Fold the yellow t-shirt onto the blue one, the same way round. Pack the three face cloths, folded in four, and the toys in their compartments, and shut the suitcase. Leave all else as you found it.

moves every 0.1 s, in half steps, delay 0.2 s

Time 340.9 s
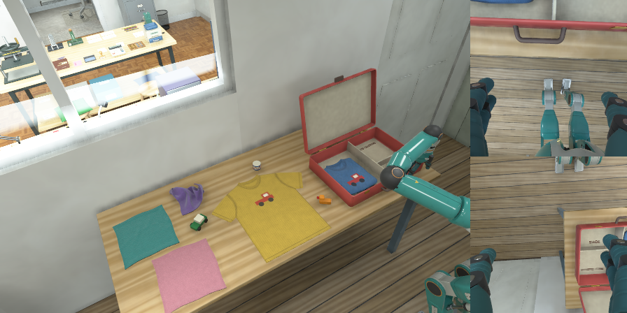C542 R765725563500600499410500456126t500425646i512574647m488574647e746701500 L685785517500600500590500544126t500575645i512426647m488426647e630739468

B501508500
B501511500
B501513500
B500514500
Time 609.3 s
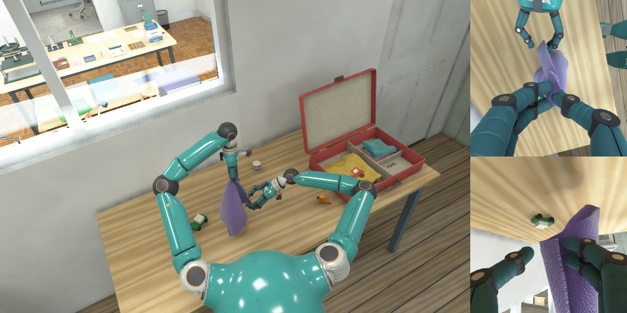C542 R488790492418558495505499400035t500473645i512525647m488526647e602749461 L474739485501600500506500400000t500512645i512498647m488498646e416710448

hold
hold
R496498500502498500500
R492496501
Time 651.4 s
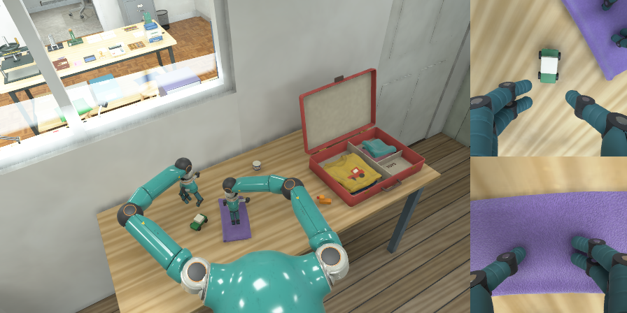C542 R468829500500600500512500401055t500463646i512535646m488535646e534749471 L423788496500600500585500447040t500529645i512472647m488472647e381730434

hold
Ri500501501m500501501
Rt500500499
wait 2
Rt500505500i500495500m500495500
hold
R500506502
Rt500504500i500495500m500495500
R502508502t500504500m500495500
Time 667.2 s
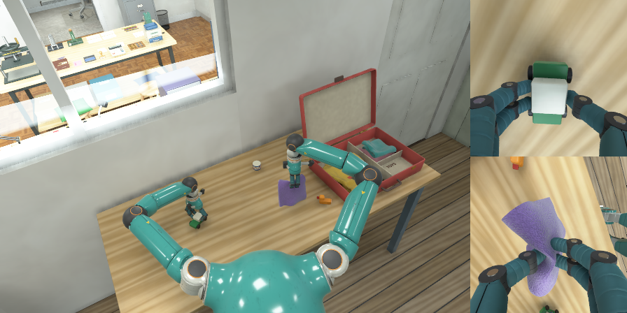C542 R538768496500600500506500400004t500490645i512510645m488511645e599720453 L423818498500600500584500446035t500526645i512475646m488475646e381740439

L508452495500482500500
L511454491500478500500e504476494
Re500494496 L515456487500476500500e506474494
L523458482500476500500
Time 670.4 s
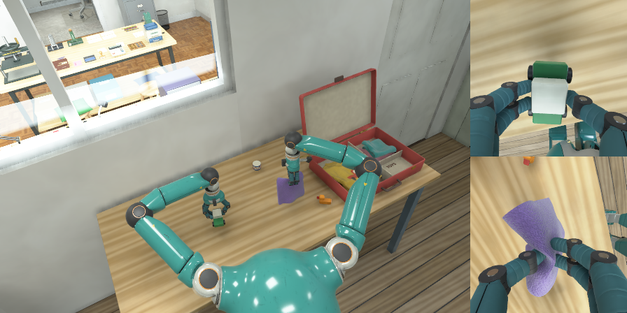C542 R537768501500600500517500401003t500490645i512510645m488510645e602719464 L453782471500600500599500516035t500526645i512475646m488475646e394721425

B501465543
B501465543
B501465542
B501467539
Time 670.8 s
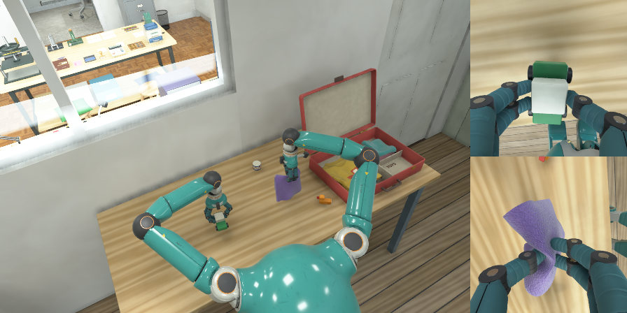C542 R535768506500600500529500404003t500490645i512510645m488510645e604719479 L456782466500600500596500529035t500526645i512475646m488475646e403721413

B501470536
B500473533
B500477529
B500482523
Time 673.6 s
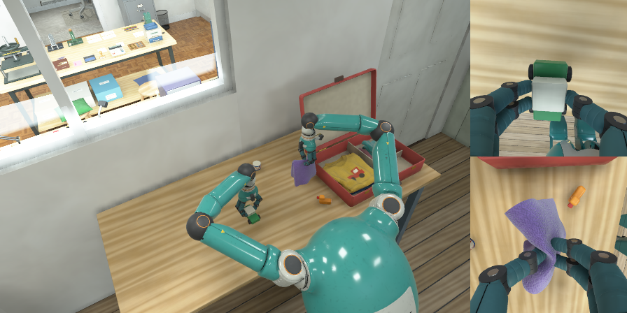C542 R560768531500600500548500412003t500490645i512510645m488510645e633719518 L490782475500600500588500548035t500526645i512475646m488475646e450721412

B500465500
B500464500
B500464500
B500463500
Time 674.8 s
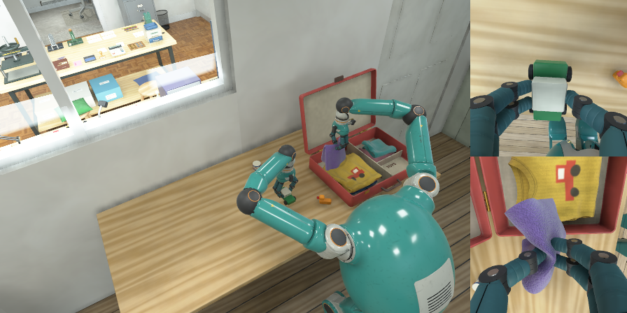C542 R602768554500600500548500412003t500490645i512510645m488510645e676719541 L533782499500600500588500548035t500526645i512475646m488475646e493721436

B500460500
B500461500
B500461500
B500461500
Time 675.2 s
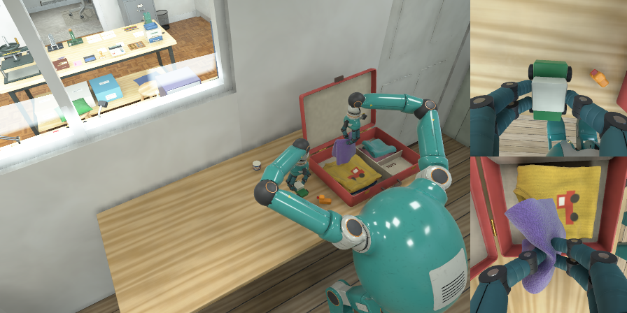C542 R618768563500600500548500412003t500490645i512510645m488510645e691719550 L549782507500600500588500548035t500526645i512475646m488475646e508721445

B500461500
B500462500
B500463500
B500464500
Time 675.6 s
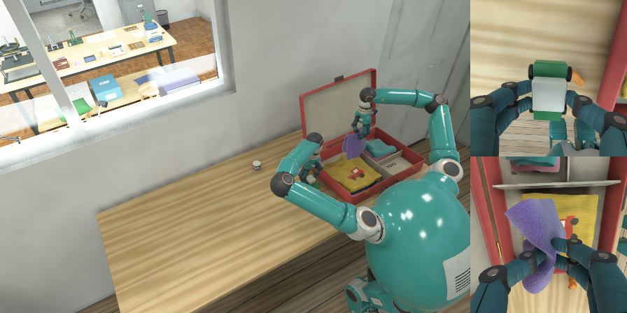C542 R633768572500600500548500412003t500490645i512510645m488510645e707719559 L564782516500600500588500548035t500526645i512475646m488475646e524721453

B500464500
B500465500
B500466500
B500467500
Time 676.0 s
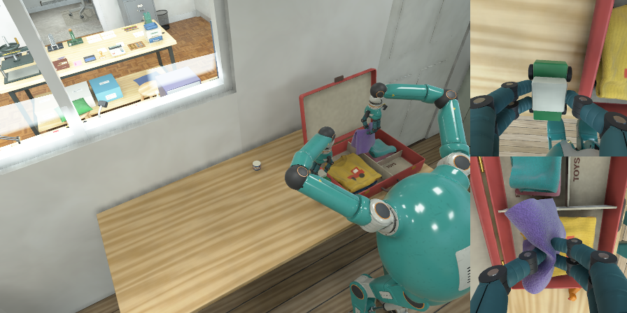C542 R647768579500600500548500412003t500490645i512510645m488510645e721719566 L578782524500600500588500548035t500526645i512475646m488475646e538721461

B500468500
B500469500
B500471499
B500472499
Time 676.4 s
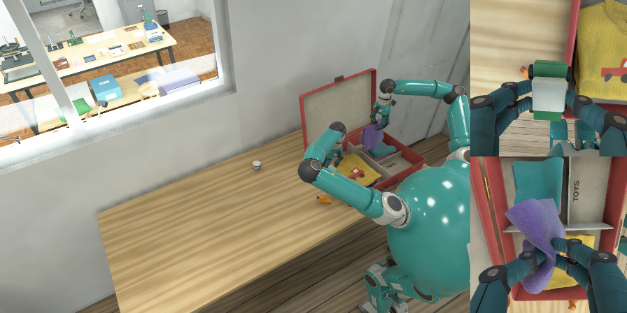C542 R661768587500600500548500412003t500490645i512510645m488510645e734719574 L591782531500600500588500548035t500526645i512475646m488475646e551721469

B500473500
B500475501
B500477500
B500478500
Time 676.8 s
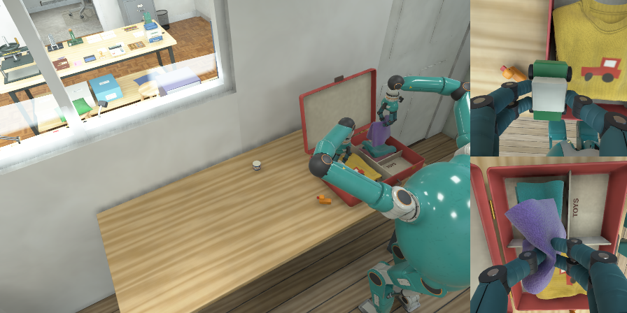C542 R672768593500600500548500412003t500490645i512510645m488510645e745719580 L602782537500600500588500548035t500526645i512475646m488475646e562721475

B500480500
B500482500
B500483500
B500485500
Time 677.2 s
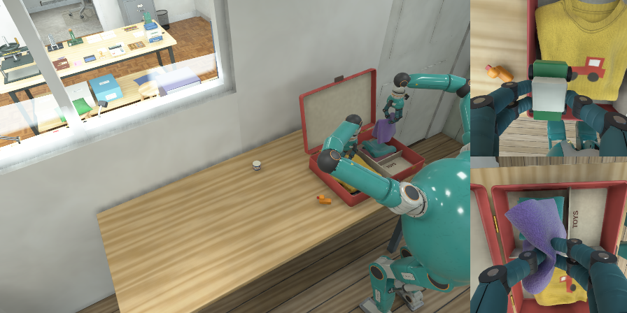C542 R680768598500600500548500412003t500490645i512510645m488510645e754719585 L611782542500600500588500548035t500526645i512475646m488475646e570721480

B500487500
B500489500
B500490500
B500492500
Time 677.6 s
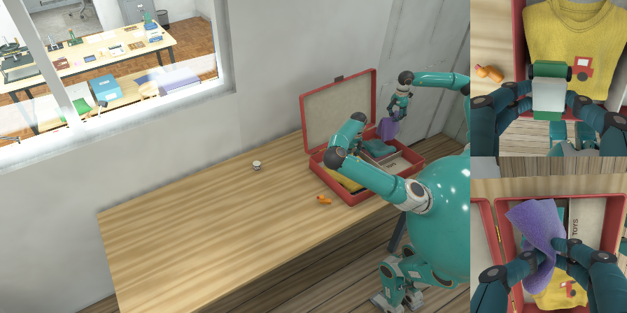C542 R686768601500600500548500412003t500490645i512510645m488510645e760719588 L617782545500600500588500548035t500526645i512475646m488475646e576721483

B500494500
B500497500
hold
hold
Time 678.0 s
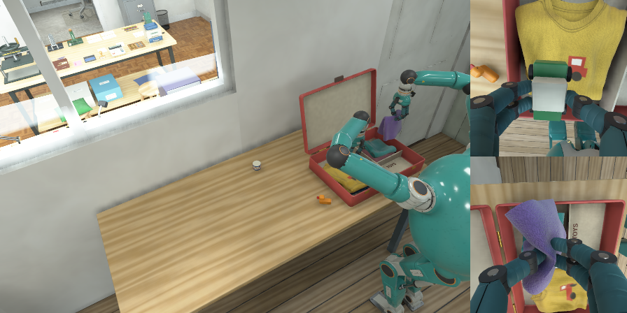C542 R690768603500600500548500412003t500490645i512510645m488510645e763719590 L620782547500600500588500548035t500526645i512475646m488475646e580721485

hold
hold
hold
hold
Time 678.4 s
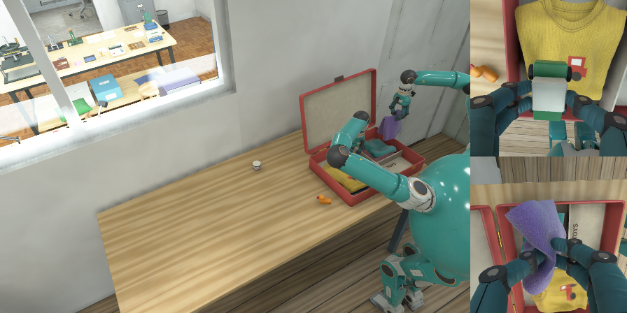C542 R689768603500600500548500412003t500490645i512510645m488510645e763719590 L620782547500600500588500548035t500526645i512475646m488475646e580721485

hold
hold
hold
hold
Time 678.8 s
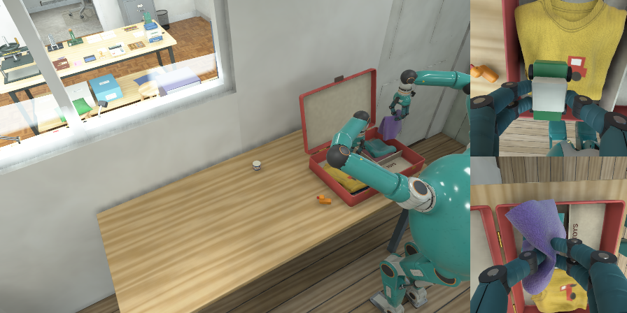C542 R689768603500600500548500412003t500490645i512510645m488510645e763719590 L620782547500600500588500548035t500526645i512475646m488475646e580721485

hold
hold
hold
hold
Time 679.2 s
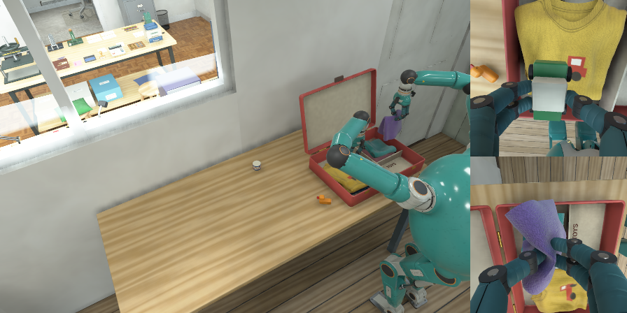C542 R690768603500600500548500412003t500490645i512510645m488510645e763719590 L620782547500600500588500548035t500526645i512475646m488475646e580721485

hold
hold
hold
hold
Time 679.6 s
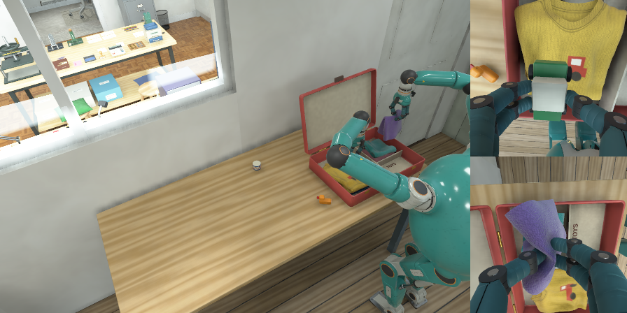C542 R690768603500600500548500412003t500490645i512510645m488510645e763719590 L620782547500600500588500548035t500526645i512475646m488475646e580721485

hold
hold
hold
hold
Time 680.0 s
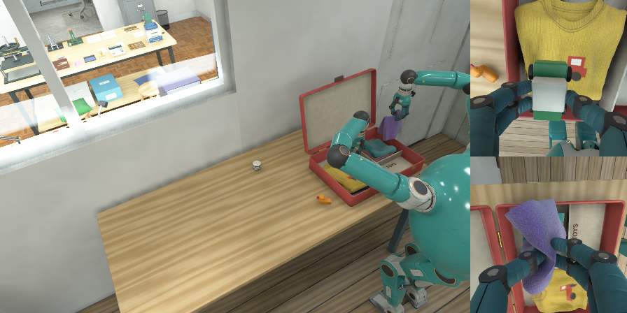C542 R690768603500600500548500412003t500490645i512510645m488510645e763719590 L620782547500600500588500548035t500526645i512475646m488475646e580721485

hold
hold
hold
hold
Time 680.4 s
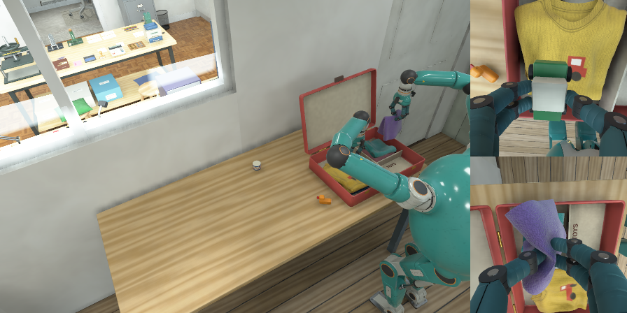C542 R690768603500600500548500412003t500490645i512510645m488510645e763719590 L620782547500600500588500548035t500526645i512475646m488475646e580721485

hold
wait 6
R484500503504500502500
R466502506506500504500
R460502509508498503500
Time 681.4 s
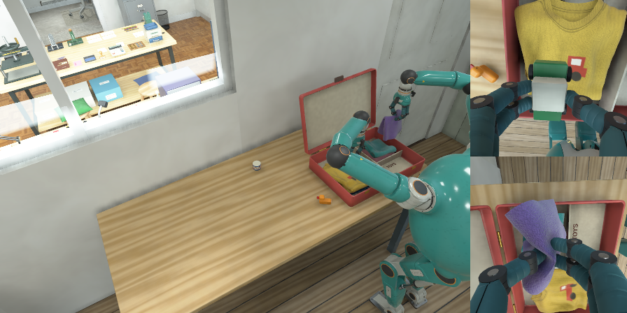C542 R690768603500600500548500412003t500490645i512510645m488510645e763719590 L620782547500600500588500548035t500526645i512475646m488475646e580721485

R463504510508498503500
R465506510508500505500
R467508510508500505500
R471508510508498503500
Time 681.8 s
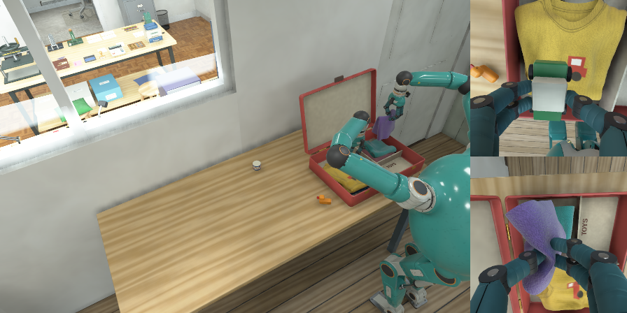C542 R682769605498600505548506413003t500490645i512510645m488510645e757719590 L620782547500600500588500548035t500526645i512475646m488475646e580721485

R471510510508498503500
R473512512508500505500
R477512514508500505500
R479512515508500505500
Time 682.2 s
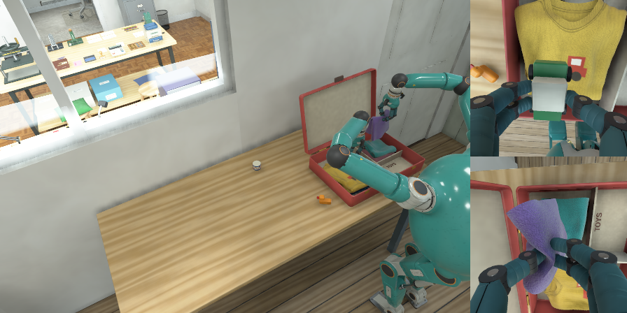C542 R675771607494599511548512413003t500490645i512510645m488509645e752720591 L620782547500600500588500548035t500526645i512475646m488475646e580721485

R483512517508500503500
R485512519508498505500
R487514519510498505500
R487518523512500507500
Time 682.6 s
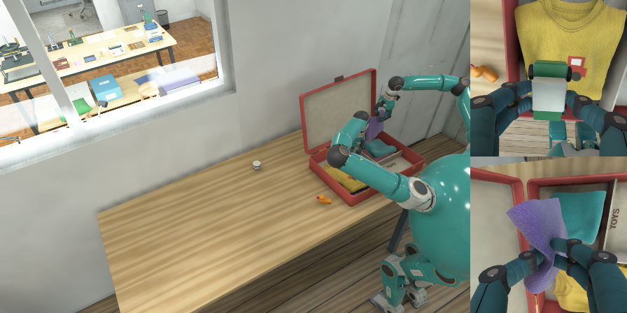C542 R670774611491598517548519414003t500490645i512510645m488509645e749721592 L620782547500600500588500548035t500526645i512475646m488475646e580721485

R487520523512500507500
R487522523512500507500
R487526523514500507500
R491528519514500507500i500480491e504504502
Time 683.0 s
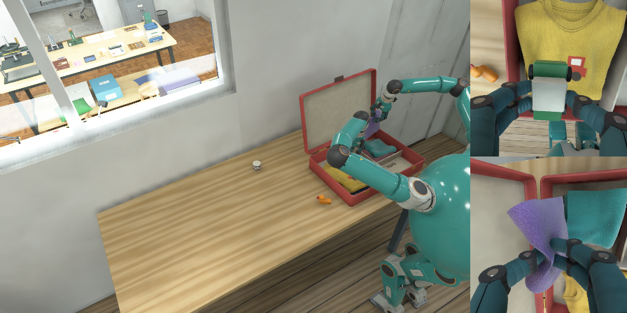C542 R666778616485596526547530417003t500489645i512509645m488509645e749723593 L620782547500600500588500548035t500526645i512475646m488475646e580721485

R493526512512500507500
R496526506510500507500
R500530502508500503500
R504530496504500502500
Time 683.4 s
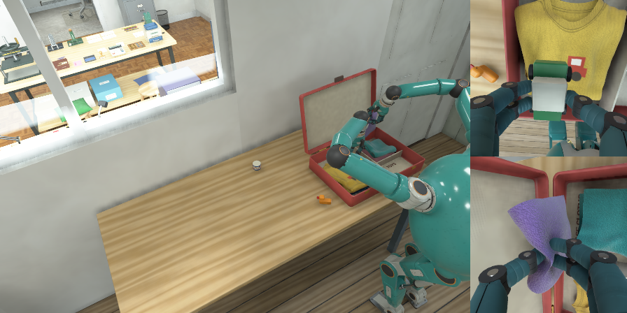C542 R664784620481592535545540420003t500489645i512509645m488509645e750725593 L620782547500600500588500548035t500526645i512475646m488475646e580721485

R505532490
R507532488
R507530486
R509526485
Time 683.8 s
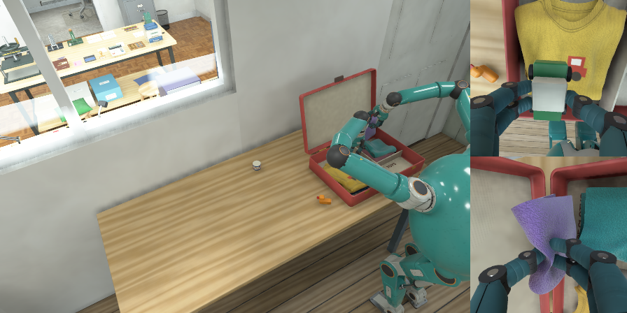C542 R665790619479590537544543421002t500489645i512509645m488509644e751727594 L620782547500600500588500548035t500526645i512475646m488475646e580721485

R511524483
R511520481
R511520477
R512520475
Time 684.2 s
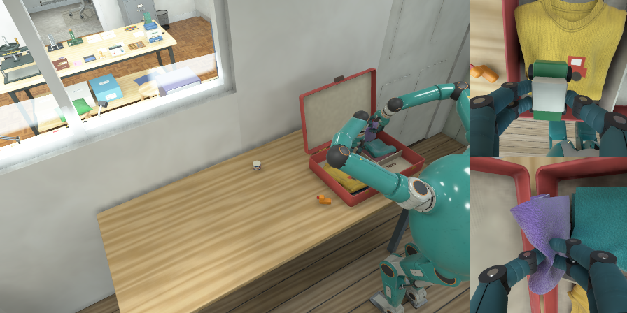C542 R667797615479590537544543421002t500489645i512509645m488509644e753729595 L620782547500600500588500548035t500526645i512475646m488475646e580721485

R512518475
R514516475e508494497
R514516473e506494498
R514516473
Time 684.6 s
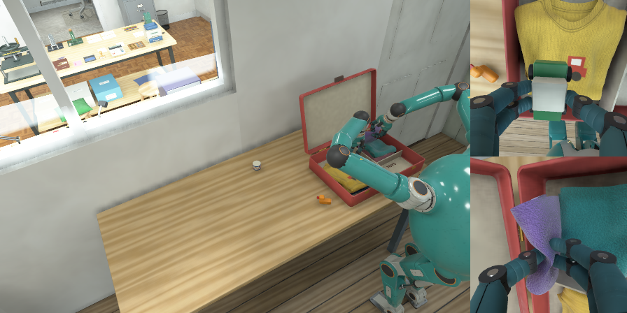C542 R669801610479590537544543421002t500489645i512509645m488509644e754730595 L620782547500600500588500548035t500526645i512475646m488475646e580721485

R514516475
R514516475
R514516475
R514514475
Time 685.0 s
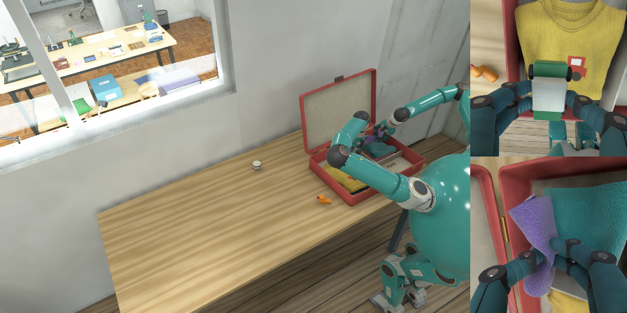C542 R673804604479590537544543421002t500489645i512509645m488509644e756730595 L620782547500600500588500548035t500526645i512475646m488475646e580721485

R514514473
R514512473
R514512473
R514512473
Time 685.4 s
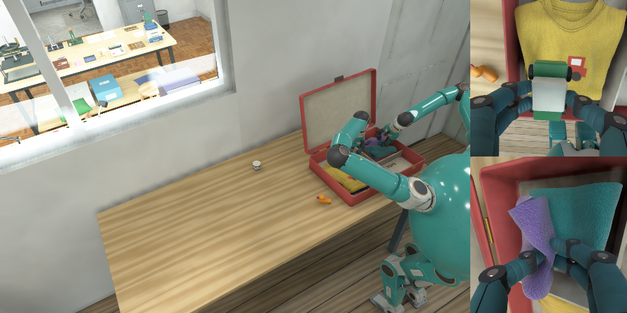C542 R676808599479590537544543421002t500489645i512509645m488509644e757731595 L620782547500600500588500548035t500526645i512475646m488475646e580721485

R514512475
R509506485
hold
R500500498
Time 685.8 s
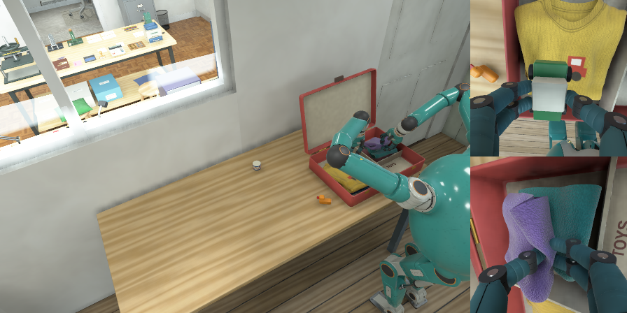C542 R679810593479590537544543421003t500489645i512509645m488509644e758732596 L620782547500600500588500548035t500526645i512475646m488475646e580721485

hold
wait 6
R502502498504500502500
R502502496510500505500e498498500
R504504494512498507500
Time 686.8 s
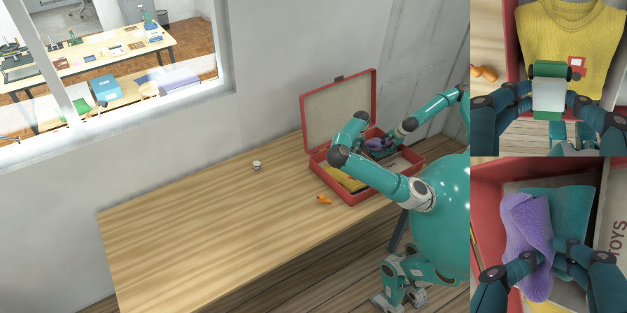C542 R680810592480591537544542421003t500489645i512509645m488509645e758732596 L620782547500600500588500548035t500526645i512475646m488475646e580721485

R504502494512498507500
R506504494510500507500
R504504494510500505500
R502502498506500504500
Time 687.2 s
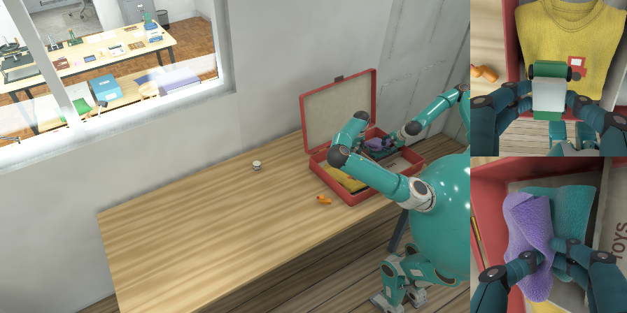C542 R680811591475586544542551425002t500489645i512509645m488509644e758732596 L620782547500600500588500548035t500526645i512475646m488475646e580721485

R500500498502500502500
hold
R500500500
hold
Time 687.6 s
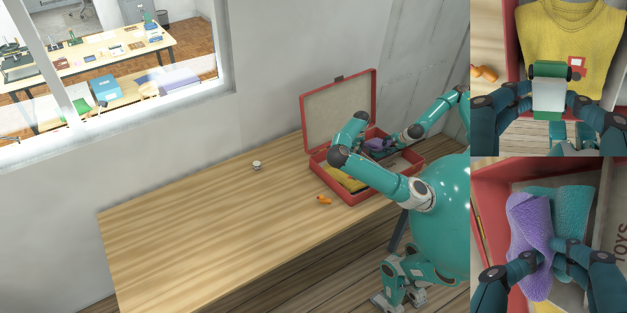C542 R681811591472583548541556427002t500489645i512508645m488509644e757734596 L620782547500600500588500548035t500526645i512475646m488475646e580721485

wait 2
Rt500526485i500483492m500484493
R502498500t500512492i500494497m500495497
R502498498t500494499i500509501m500509501
R500498498500500498500t500487500i500515502m500515502
R500498498t500486501i500515502m500515502
Rt500489501
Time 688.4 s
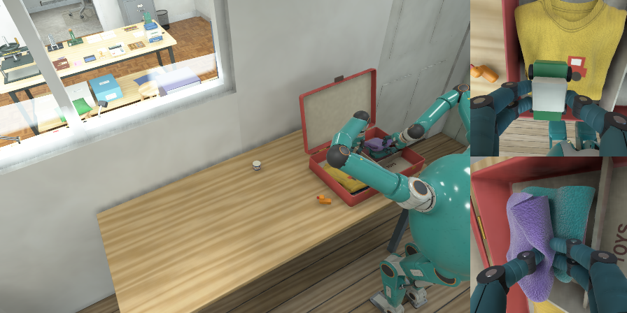C542 R681811591472583548541556427007t500487644i512511645m488511645e758734596 L620782547500600500588500548035t500526645i512475646m488475646e580721485

R502498500t500497500i500504500m500503500
R502498500i500501500
R502498498498500500500i500499500m500499500
Rt500501500
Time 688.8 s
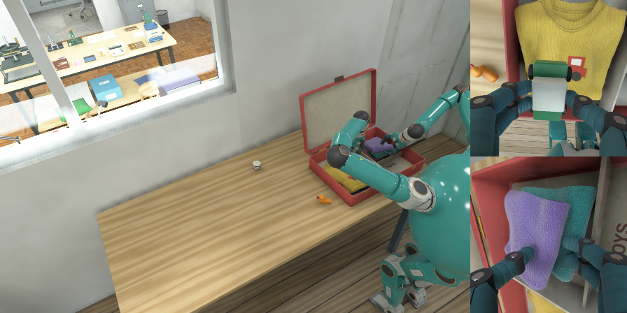C542 R681811590473583548541555427034t500474645i512525647m488525646e757733596 L620782547500600500588500548035t500526645i512475646m488475646e580721485

R500498500
hold
hold
hold
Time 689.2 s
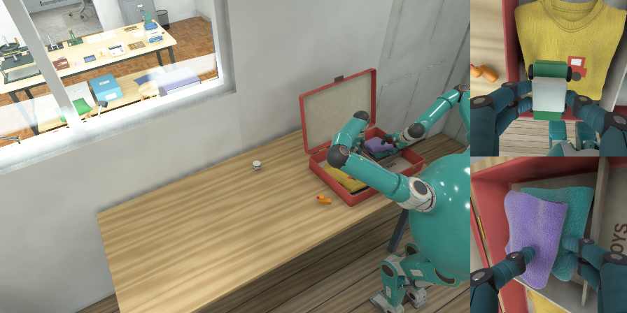C542 R681810590473584547541554427032t500475645i512524647m488524646e758733596 L620782547500600500588500548035t500526645i512475646m488475646e580721485

R503478492490502493500
R507454486477502485500e515458485
R505444488473500486500e519454481
R504446494475500488500
R504448500477500487500
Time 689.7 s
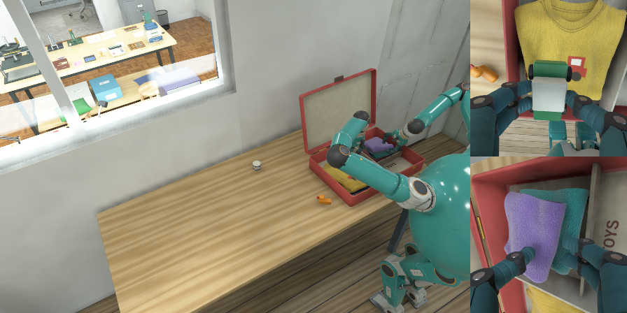C542 R682805589478589541543546422032t500475645i512524647m488524646e759729594 L620782547500600500588500548035t500526645i512475646m488475646e580721485

R506446504477500487500
R508446505479500489500
R510446507481500489500
R513448511481500489500
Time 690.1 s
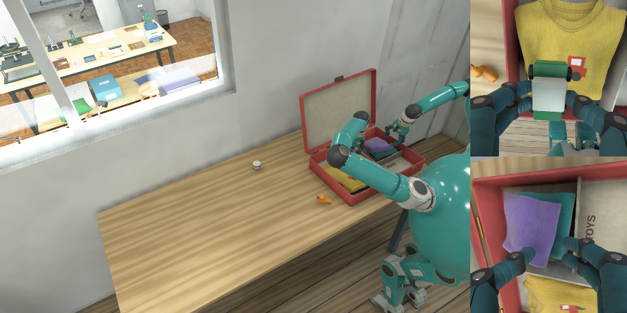C542 R683794588487596524547527416032t500475645i512524647m488524646e762723592 L620782547500600500588500548035t500526645i512475646m488475646e580721485

R515448513479500489500
R519448515479500489500
R517450515481500489500e497484492
R511470509e496488494
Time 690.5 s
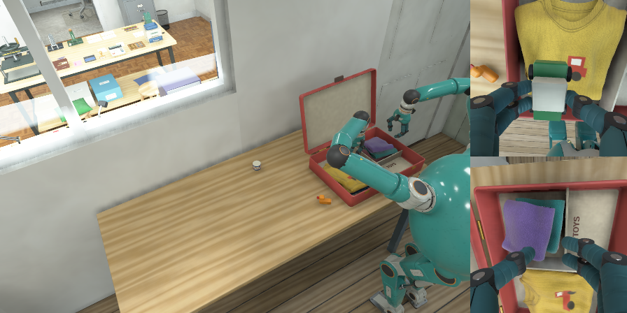C542 R686782590495599509549510413032t500475645i512524647m488524646e764721590 L620782547500600500588500548035t500526645i512475646m488475646e580721485

R504490502
hold
R500500502500502500500
hold
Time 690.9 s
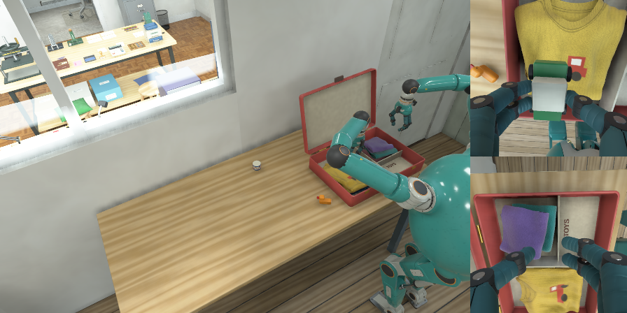C542 R689775591500600500549500413032t500475645i512524647m488524646e764719589 L620782547500600500588500548035t500526645i512475646m488475646e580721485

hold
R512502503 L524500506
R524502506 L551500513
R531500508 L561500516
